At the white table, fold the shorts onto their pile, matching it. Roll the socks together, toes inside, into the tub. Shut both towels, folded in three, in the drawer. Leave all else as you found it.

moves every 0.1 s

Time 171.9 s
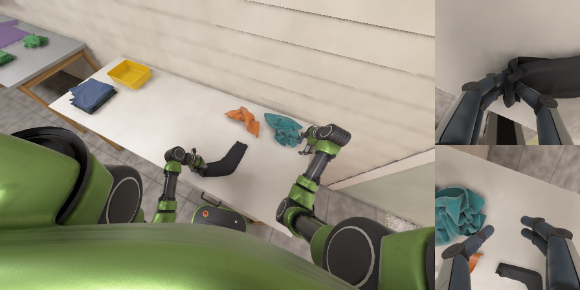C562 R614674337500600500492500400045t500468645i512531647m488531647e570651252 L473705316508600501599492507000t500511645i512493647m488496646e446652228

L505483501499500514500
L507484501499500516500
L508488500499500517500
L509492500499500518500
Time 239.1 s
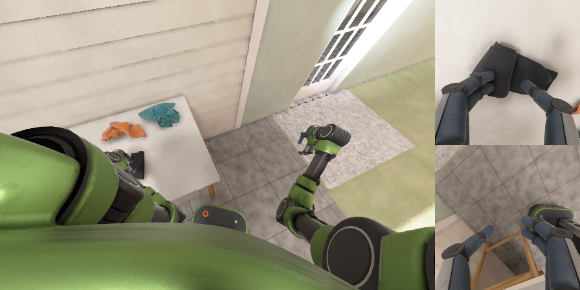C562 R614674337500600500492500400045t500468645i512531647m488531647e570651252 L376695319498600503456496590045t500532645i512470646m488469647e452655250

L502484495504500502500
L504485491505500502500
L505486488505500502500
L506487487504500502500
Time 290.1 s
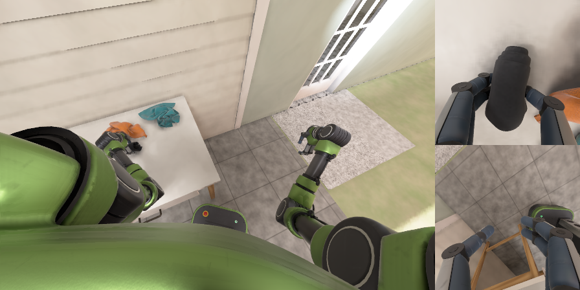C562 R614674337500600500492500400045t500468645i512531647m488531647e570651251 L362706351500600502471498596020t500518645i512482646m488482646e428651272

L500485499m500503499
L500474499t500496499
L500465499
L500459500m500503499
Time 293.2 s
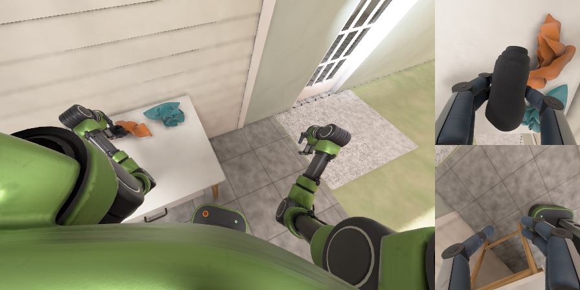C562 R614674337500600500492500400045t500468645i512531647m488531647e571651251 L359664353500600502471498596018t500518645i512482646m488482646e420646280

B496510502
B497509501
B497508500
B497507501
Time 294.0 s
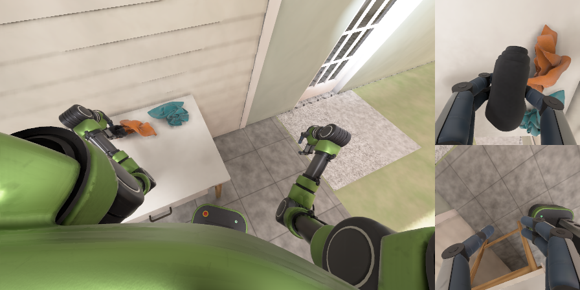C562 R614674337500600500492500400045t500468645i512531647m488531647e571651252 L360664353500600502471498596018t500518645i512482646m488482646e420646280

hold
B499501500
B499503501
B498504501
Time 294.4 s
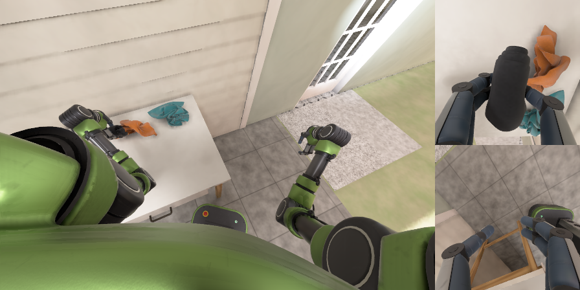C562 R613674337500600500492500400045t500468645i512531647m488531647e570651251 L359664353500600502471498596018t500518645i512482646m488482646e419646280

B498506501
B497507500
B497508501
B496509501
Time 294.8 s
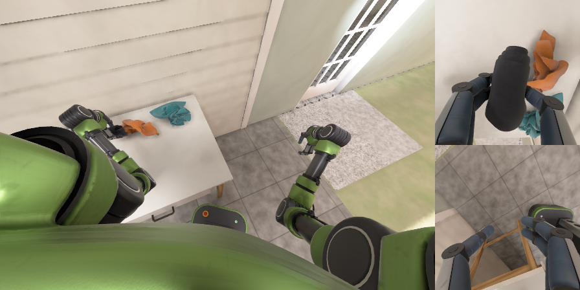C562 R614674337500600500492500400045t500468645i512531647m488531647e571651251 L359664353500600502471498596018t500518645i512482646m488482646e420646280

B496510501
B496510501
B496510502
B496510502
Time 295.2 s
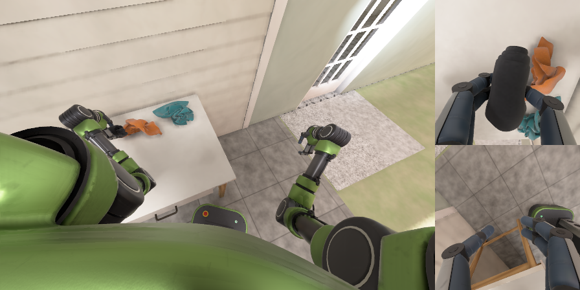C562 R614674337500600500492500400045t500468645i512531647m488531647e571651251 L359664353500600502471498596018t500518645i512482646m488482646e420646280

B497510501
B497509501
B497508501
B497507501
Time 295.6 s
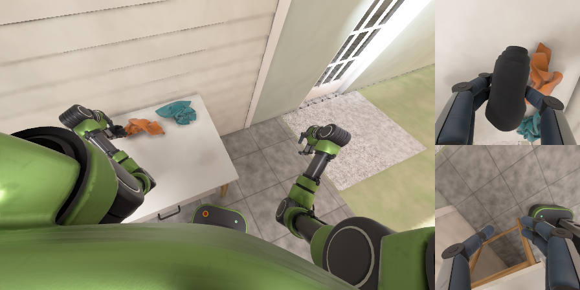C562 R614674337500600500492500400045t500468645i512531647m488531647e570651251 L359664353500600502471498596018t500518645i512482646m488482646e420646280

B498506500
B498504500
B499503500
hold
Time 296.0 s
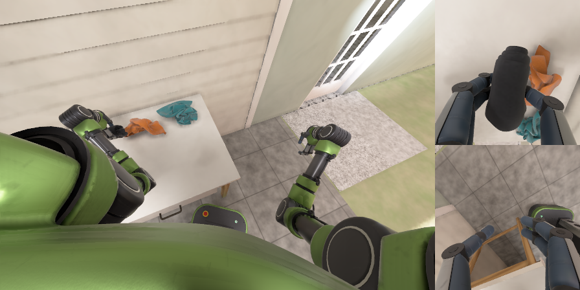C562 R614674337500600500492500400045t500468645i512531647m488531647e570651251 L359664353500600502471498596018t500518645i512482646m488482646e420646280

hold
B499501501
B498503501
B498505501
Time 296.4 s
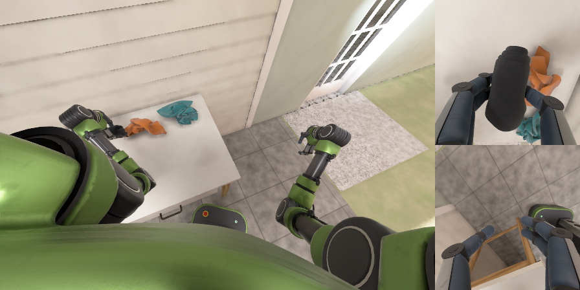C562 R613674337500600500492500400045t500468645i512531647m488531647e570651251 L359664353500600502471498596018t500518645i512482646m488482646e419646280

B498507500
B497508501
B496509501
B496509501
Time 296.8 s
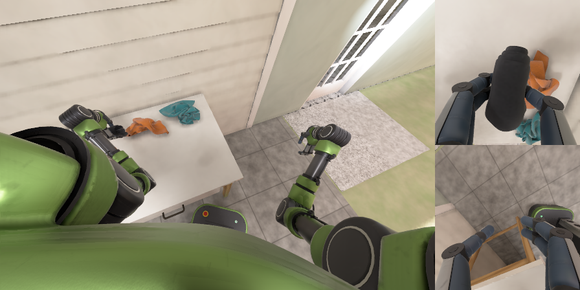C562 R614674337500600500492500400045t500468645i512531647m488531647e571651251 L359664353500600502471498596018t500518645i512482646m488482646e420646280

B496510501
B496510501
B496510501
B496510501
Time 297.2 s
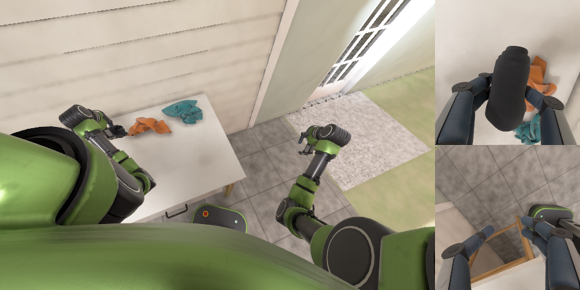C562 R614674337500600500492500400045t500468645i512531647m488531647e570651251 L359664353500600502471498596018t500518645i512482646m488482646e420646280

B497509501
B497509501
B497508501
B497507501
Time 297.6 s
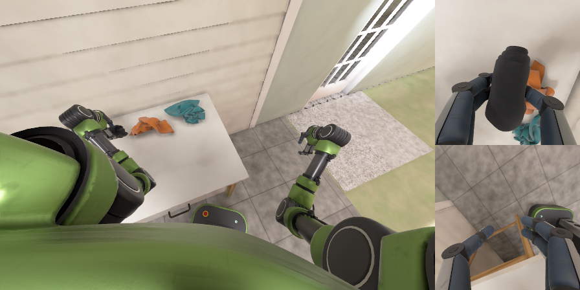C562 R614674337500600500492500400045t500468645i512531647m488531647e570651251 L359664353500600502471498596018t500518645i512482646m488482646e420646280

B498505501
hold
B499502500
hold
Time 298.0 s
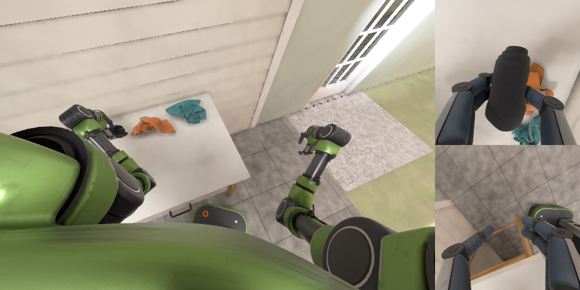C562 R614674337500600500492500400045t500468645i512531647m488531647e570651251 L359664353500600502471498596018t500518645i512482646m488482646e420646280

hold
B499502501
B499504501
B498506501
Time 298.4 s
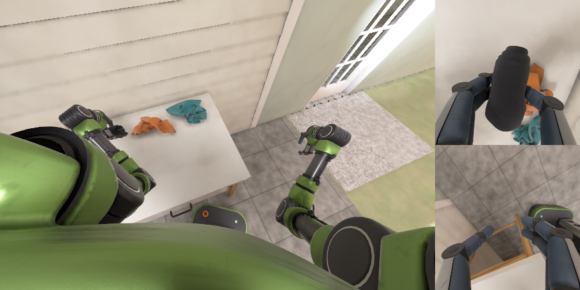C562 R613674337500600500492500400045t500468645i512531647m488531647e570651251 L359664353500600502471498596018t500518645i512482646m488482646e420646280

B497507500
B496508501
B497509501
B497510501
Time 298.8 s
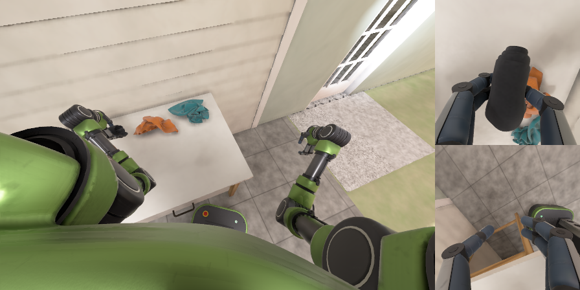C562 R614674337500600500492500400045t500468645i512531647m488531647e571651252 L359664353500600502471498596018t500518645i512482646m488482646e420646280

B496510501
B496510501
B496510502
B496510501
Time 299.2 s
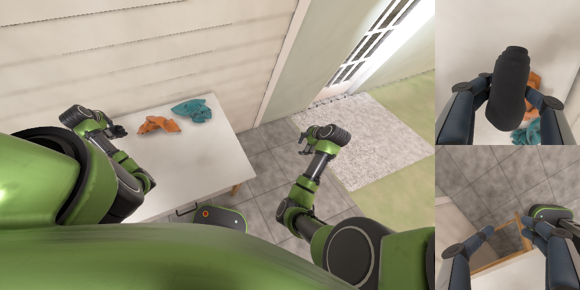C562 R614674337500600500492500400045t500468645i512531647m488531647e571651251 L359664353500600502471498596018t500518645i512482646m488482646e420646280

B496509501
B497509501
B497508501
B498506501
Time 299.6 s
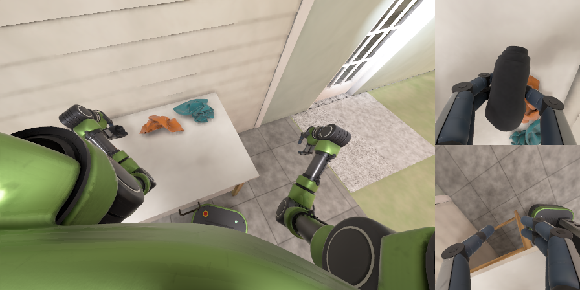C562 R614674337500600500492500400045t500468645i512531647m488531647e571651251 L359664353500600502471498596018t500518645i512482646m488482646e420646280

B498505501
B499504501
hold
hold
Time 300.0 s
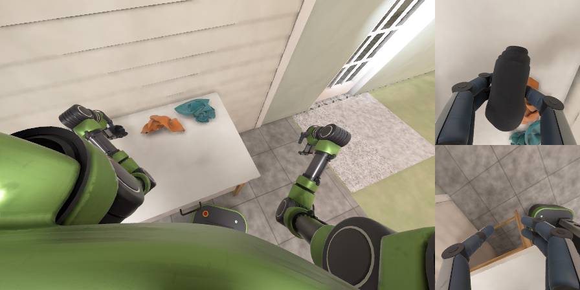C562 R614674337500600500492500400045t500468645i512531647m488531647e571651251 L360664353500600502471498596018t500518645i512482646m488482646e420646280

B499501500
B498503500
B498504500
B498505501
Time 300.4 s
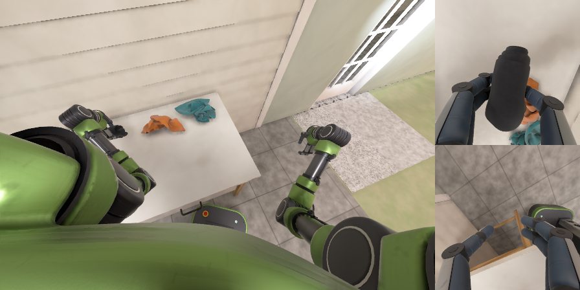C562 R613674337500600500492500400045t500468645i512531647m488531647e570651251 L359664353500600502471498596018t500518645i512482646m488482646e419646280

B498507501
B497509501
B497509501
B496509501
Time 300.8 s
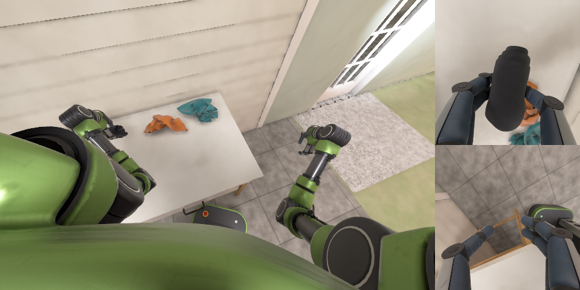C562 R614674337500600500492500400045t500468645i512531647m488531647e570651251 L359664353500600502471498596018t500518645i512482646m488482646e420646280

B496510501
B496510501
B496510501
B496510501
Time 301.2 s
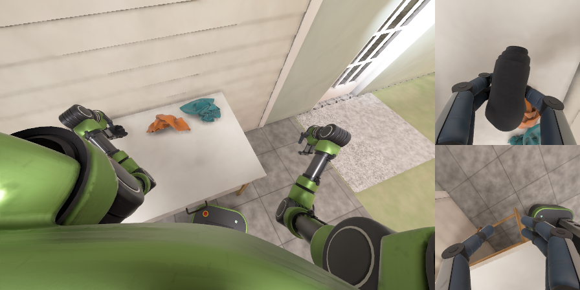C562 R614674337500600500492500400045t500468645i512531647m488531647e571651251 L359664353500600502471498596018t500518645i512482646m488482646e420646280

B496509501
B497508501
B497507501
B498506501
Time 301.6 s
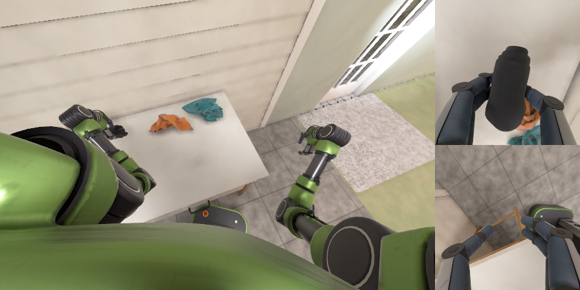C562 R614674337500600500492500400045t500468645i512531647m488531647e571651251 L359664353500600502471498596018t500518645i512482646m488482646e420646280

B498504501
B499503500
hold
B500501500
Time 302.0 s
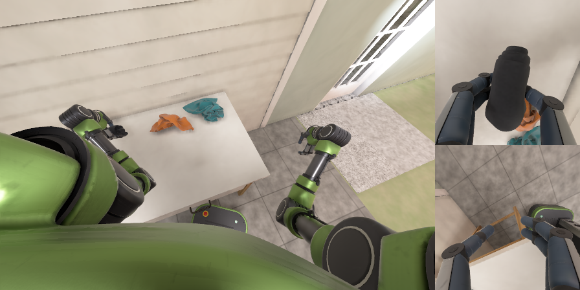C562 R614674337500600500492500400045t500468645i512531647m488531647e570651251 L359664353500600502471498596018t500518645i512482646m488482646e420646280

B499502501
B499503501
B498505500
B498506500
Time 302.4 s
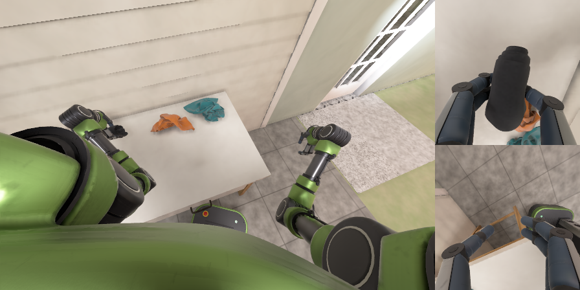C562 R614674337500600500492500400045t500468645i512531647m488531647e570651251 L359664353500600502471498596018t500518645i512482646m488482646e420646280

B497508501
B497509502
B496509501
B496510501
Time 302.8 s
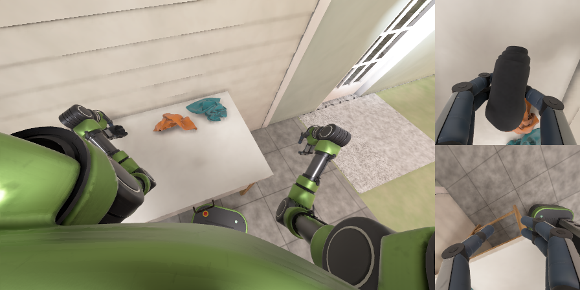C562 R614674337500600500492500400045t500468645i512531647m488531647e571651251 L359664353500600502471498596018t500518645i512482646m488482646e420646280

B496510501
B496510501
B496509501
B496510501
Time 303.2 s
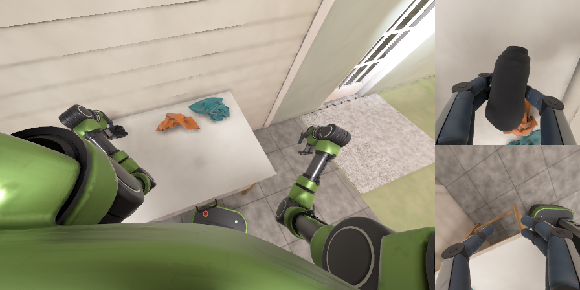C562 R614674337500600500492500400045t500468645i512531647m488531647e571651251 L359664353500600502471498596018t500518645i512482646m488482646e420646280

B497509501
B497508501
B498506501
B498505501
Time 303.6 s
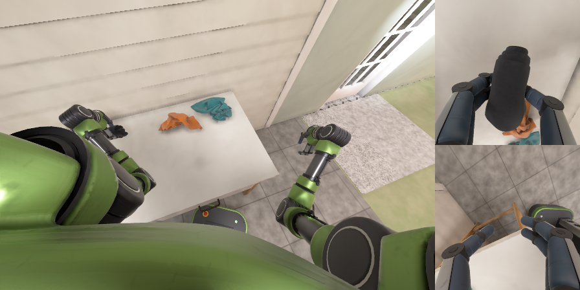C562 R614674337500600500492500400045t500468645i512531647m488531647e571651251 L360664353500600502471498596018t500518645i512482646m488482646e420646280

B499504501
hold
hold
B499501500
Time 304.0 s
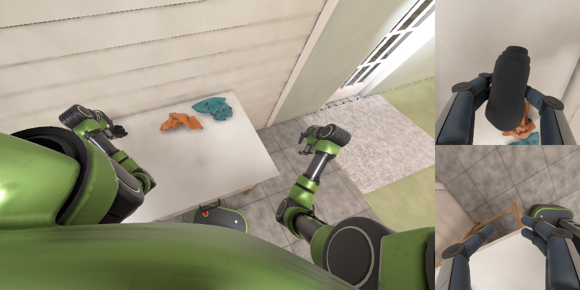C562 R614674337500600500492500400045t500468645i512531647m488531647e570651251 L359664353500600502471498596018t500518645i512482646m488482646e420646280

B498503500
B498504500
B498505500
B498507501
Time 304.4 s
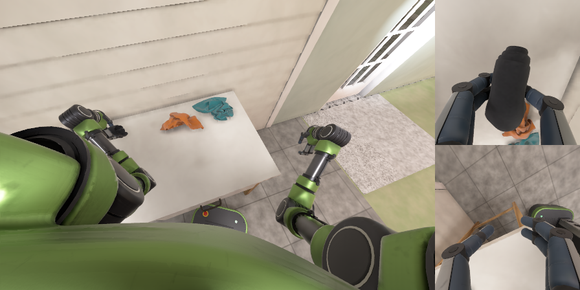C562 R614674337500600500492500400045t500468645i512531647m488531647e570651251 L359664353500600502471498596018t500518645i512482646m488482646e420646280

B497509501
B496509501
B496509501
B496510502
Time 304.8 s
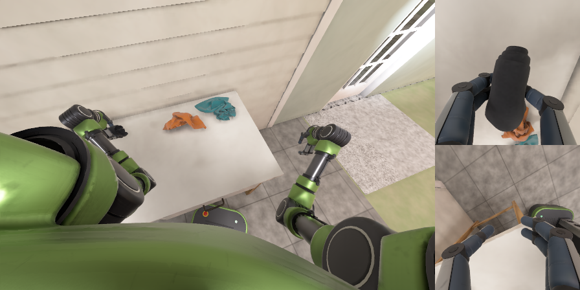C562 R614674337500600500492500400045t500468645i512531647m488531647e571651251 L359664353500600502471498596018t500518645i512482646m488482646e420646280

B496510501
B496510501
B497510501
B497509501
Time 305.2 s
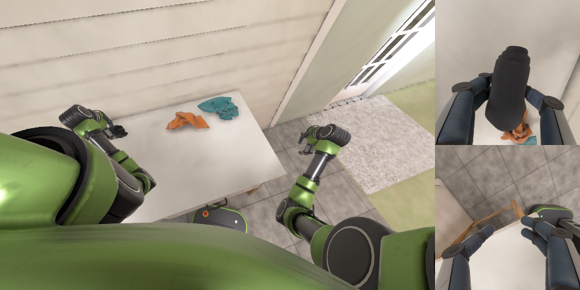C562 R614674337500600500492500400045t500468645i512531647m488531647e570651251 L359664353500600502471498596018t500518645i512482646m488482646e420646280

B497508501
B497507501
B497506501
B498505500
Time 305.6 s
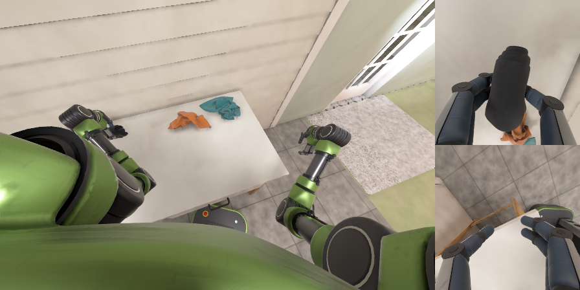C562 R614674337500600500492500400045t500468645i512531647m488531647e571651251 L359664353500600502471498596018t500518645i512482646m488482646e420646280

hold
hold
B499501501
B499502501
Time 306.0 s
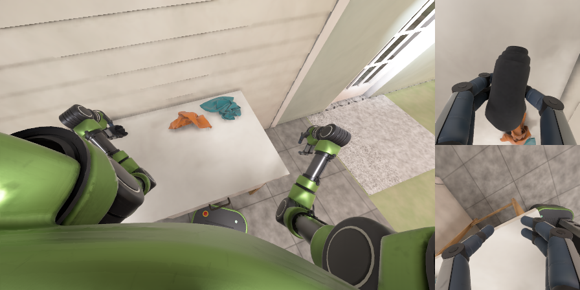C562 R614674337500600500492500400045t500468645i512531647m488531647e570650251 L359664353500600502471498596018t500518645i512482646m488482646e420646280

B499503501
B498505500
B497507501
B497508501
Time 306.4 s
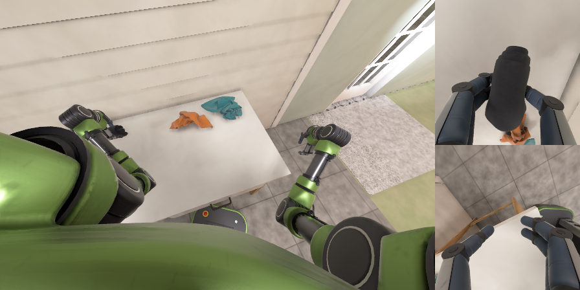C562 R614674337500600500492500400045t500468645i512531647m488531647e570651251 L359664353500600502471498596018t500518645i512482646m488482646e420646280

B497508501
B497509501
B496510501
B496510501
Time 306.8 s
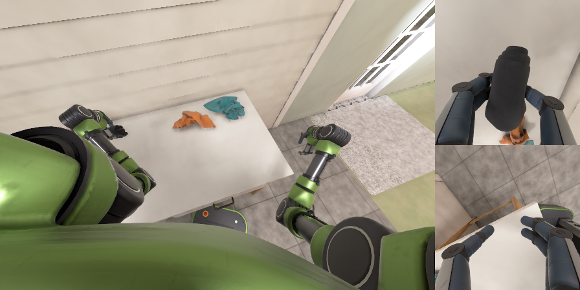C562 R614674337500600500492500400045t500468645i512531647m488531647e570651251 L359664353500600502471498596018t500518645i512482646m488482646e420646280

B496510501
B496510501
B496509501
B497508501
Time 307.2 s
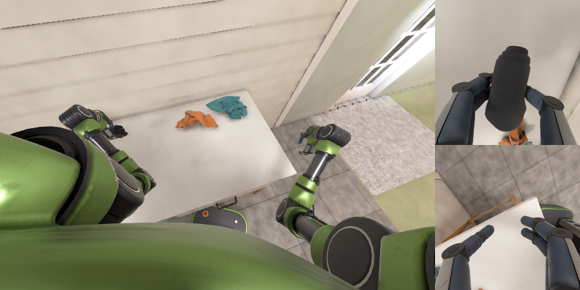C562 R614674337500600500492500400045t500468645i512531647m488531647e571651251 L360664353500600502471498596018t500518645i512482646m488482646e420646280

B497508501
B498507501
B498505501
B499504501
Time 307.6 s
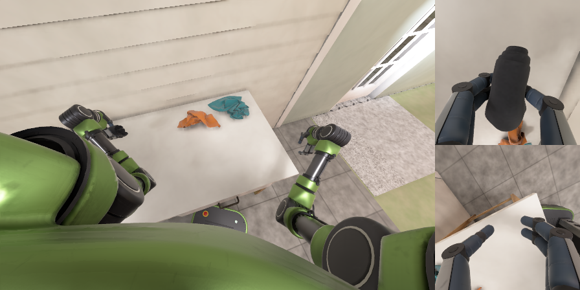C562 R614674337500600500492500400045t500468645i512531647m488531647e571651251 L360664353500600502471498596018t500518645i512482646m488482646e420646280

hold
hold
hold
B499501500
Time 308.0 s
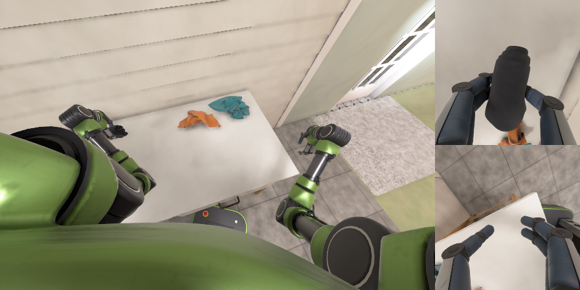C562 R614674337500600500492500400045t500468645i512531647m488531647e570651251 L359664353500600502471498596018t500518645i512482646m488482646e420646280

hold
B499502500
B499503500
B499504500
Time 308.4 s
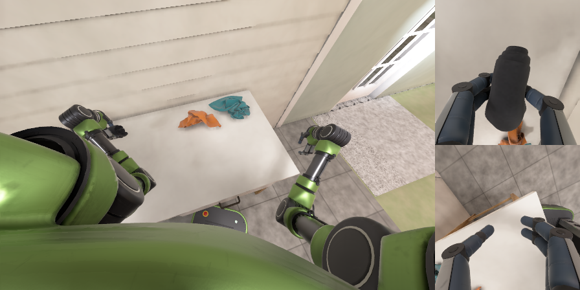C562 R614674337500600500492500400045t500468645i512531647m488531647e570651251 L359664353500600502471498596018t500518645i512482646m488482646e420646280

B499504500
B498504501
B498504501
B498505501
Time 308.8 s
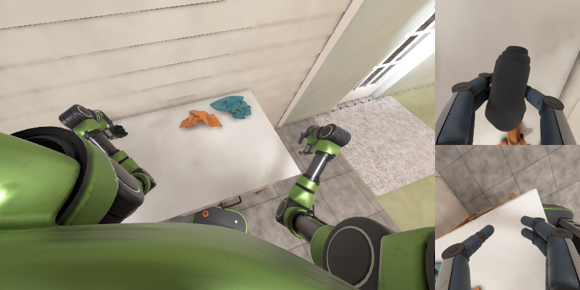C562 R614674337500600500492500400045t500468645i512531647m488531647e570651251 L359664353500600502471498596018t500518645i512482646m488482646e420646280

B498506500
B497507501
B497507501
B497507501
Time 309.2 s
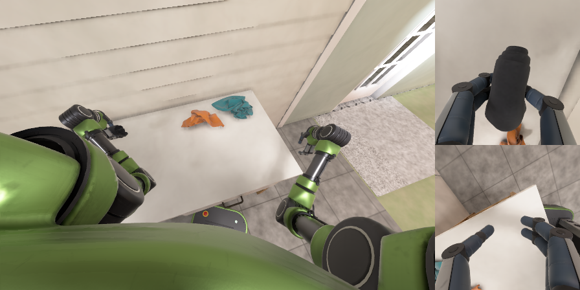C562 R614674337500600500492500400045t500468645i512531647m488531647e570651251 L359664353500600502471498596018t500518645i512482646m488482646e420646280

B497507501
B497508501
B497509501
B496510501
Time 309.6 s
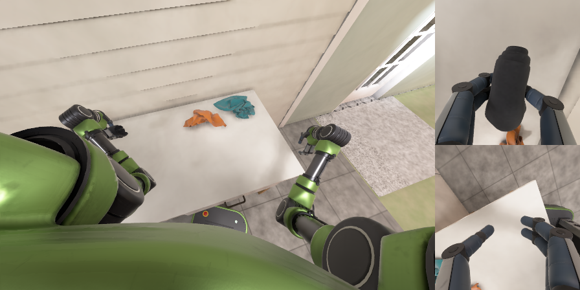C562 R614674337500600500492500400045t500468645i512531647m488531647e570651251 L359664353500600502471498596018t500518645i512482646m488482646e420646280

B496510501
B496510501
B496510501
B496511502
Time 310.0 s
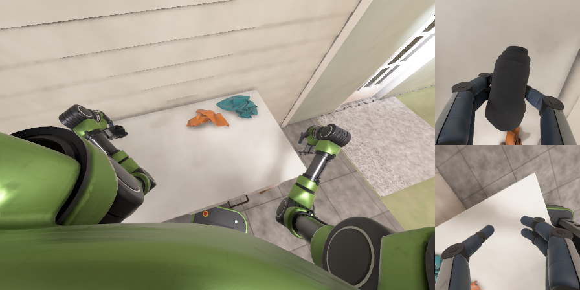C562 R614674337500600500492500400045t500468645i512531647m488531647e571651251 L359664353500600502471498596018t500518645i512482646m488482646e420646280

B496512502
B495512501
B495512501
B495513501
